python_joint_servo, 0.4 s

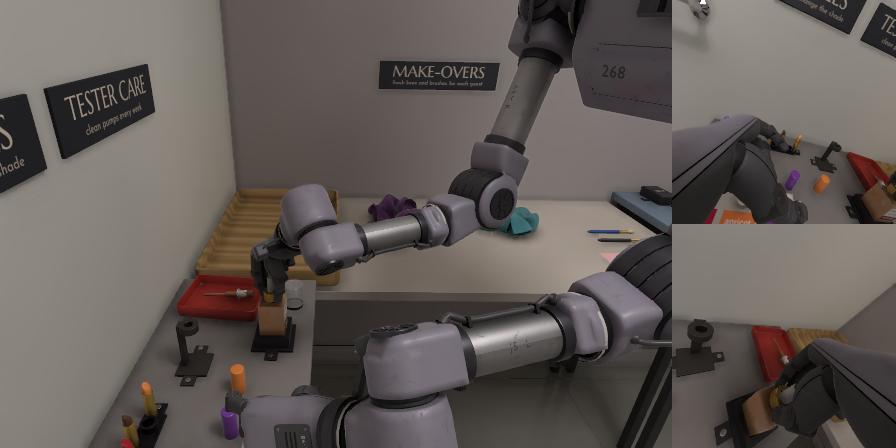R joints 21 -9 70 -45 -83 80, 542 -294 111, 1 0 -100, 26 -97 0, 22, tips 11 27 124, 22 63 125, 5 65 125, -12 43 56, -28 40 51. L joints 28 -11 63 46 -57 -1, 618 -20 146, -12 -81 -57, -99 15 0, 46, tips 15 -4 124, 24 -88 126, 5 -43 74, -11 -40 66, -27 -38 59. Torso joints 639. Base. Camera 708 368 574, -37 -82 -43, -91 40 2
right.servo_j([0.361, -0.159, 1.220, -0.783, -1.455, 1.403])
right.gripper.move(0.022)
right.move_thumb(0.011, 0.027, 0.124)
right.move_index(0.022, 0.063, 0.125)
right.move_middle(0.005, 0.065, 0.125)
right.move_ring(-0.012, 0.043, 0.056)
right.move_little(-0.028, 0.040, 0.051)
left.servo_j([0.494, -0.191, 1.096, 0.801, -0.990, -0.015])
left.gripper.move(0.046)
left.move_thumb(0.015, -0.004, 0.124)
left.move_index(0.024, -0.088, 0.126)
left.move_middle(0.005, -0.043, 0.074)
left.move_ring(-0.011, -0.040, 0.066)
left.move_little(-0.027, -0.038, 0.059)
torso.move(0.639)
base.move(0.000, 0.000, 0.000)

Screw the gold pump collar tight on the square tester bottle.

right.servo_j([0.351, -0.158, 1.233, -0.779, -1.442, 1.382])
right.gripper.move(0.024)
right.move_thumb(0.011, 0.026, 0.124)
right.move_index(0.022, 0.064, 0.125)
right.move_middle(0.005, 0.067, 0.126)
right.move_little(-0.027, 0.039, 0.052)
left.gripper.move(0.047)
left.move_middle(0.005, -0.043, 0.073)
